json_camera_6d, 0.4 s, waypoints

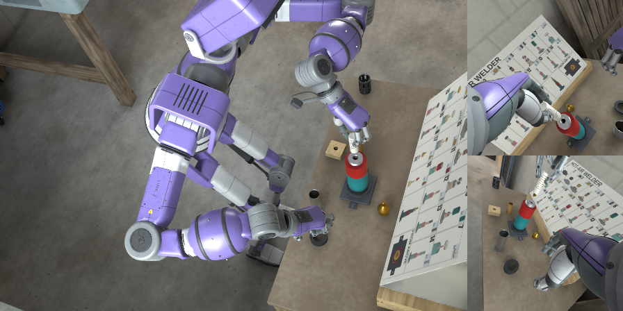R 202 194 1452, 24 52 82, 89 -46 3, 58, tips 15 10 124, 24 84 126, 6 83 125, -10 40 66. L 310 -45 1457, 26 53 81, -72 -45 53, 14, tips 16 -30 124, 25 -59 125, 6 -59 125, -10 -43 56. Base. Camera 1527, -23 -52 -82
{"right": {"position": [0.202, 0.194, 1.452], "rotation": [-0.390, -0.722, 0.571, 0.889, -0.457, 0.029], "gripper": 0.058, "thumb": [0.015, 0.010, 0.124], "index": [0.024, 0.084, 0.126], "middle": [0.006, 0.083, 0.125], "ring": [-0.010, 0.040, 0.066]}, "left": {"position": [0.310, -0.045, 1.457], "rotation": [-0.640, 0.721, -0.265, -0.722, -0.447, 0.528], "gripper": 0.014, "thumb": [0.016, -0.030, 0.124], "index": [0.025, -0.059, 0.125], "middle": [0.006, -0.059, 0.125], "ring": [-0.010, -0.043, 0.056]}, "base": [0.000, 0.000, 0.000]}

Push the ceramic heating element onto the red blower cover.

{"right": {"position": [0.202, 0.194, 1.452], "rotation": [-0.396, -0.720, 0.569, 0.886, -0.463, 0.031], "gripper": 0.058, "thumb": [0.015, 0.010, 0.124], "index": [0.024, 0.084, 0.126], "middle": [0.006, 0.083, 0.125], "ring": [-0.010, 0.040, 0.065]}, "left": {"position": [0.310, -0.044, 1.458], "rotation": [-0.639, 0.721, -0.267, -0.723, -0.444, 0.530], "gripper": 0.000, "thumb": [0.018, -0.046, 0.119], "index": [0.022, -0.049, 0.122], "middle": [0.006, -0.054, 0.122], "ring": [-0.010, -0.042, 0.056]}, "base": [0.000, -0.001, 0.000]}
